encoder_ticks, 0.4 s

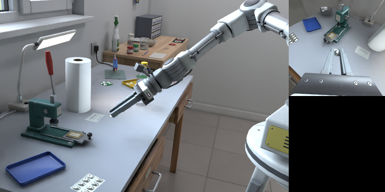R joints 40 78 57 112 17 -12 81, 557 197 85, 46 65 -60, 81 -59 0, 17. Torso joints 202. Camera -103 848 494, 59 -72 -35, -75 -65 7
2508,2938,2701,3325,2237,1913,2974,17,202

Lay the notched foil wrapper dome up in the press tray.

2376,3000,2767,3355,2289,1554,3086,16,202
